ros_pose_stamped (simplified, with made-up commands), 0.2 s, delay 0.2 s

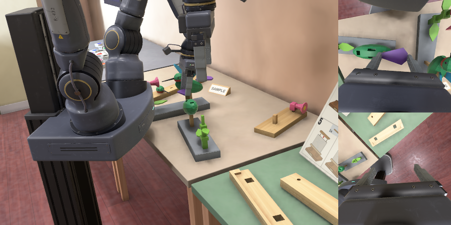R 405 -331 400, 0 0 -100, 0 -100 0, 110. L 270 220 151, -18 -10 -98, -34 94 -3, 72. Base. Camera 490 -1111 633, -20 90 -39, 98 17 -10
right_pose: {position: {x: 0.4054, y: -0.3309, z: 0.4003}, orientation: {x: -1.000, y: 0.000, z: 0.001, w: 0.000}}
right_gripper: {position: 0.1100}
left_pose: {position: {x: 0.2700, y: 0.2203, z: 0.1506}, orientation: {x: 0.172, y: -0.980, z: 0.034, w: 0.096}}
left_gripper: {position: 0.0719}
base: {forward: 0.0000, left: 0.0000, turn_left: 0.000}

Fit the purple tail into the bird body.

right_pose: {position: {x: 0.4054, y: -0.3310, z: 0.4002}, orientation: {x: -1.000, y: 0.000, z: 0.000, w: 0.001}}
left_pose: {position: {x: 0.2697, y: 0.2207, z: 0.1449}, orientation: {x: 0.173, y: -0.980, z: 0.034, w: 0.096}}
left_gripper: {position: 0.0621}
base: {forward: -0.0001, left: -0.0001, turn_left: 0.000}
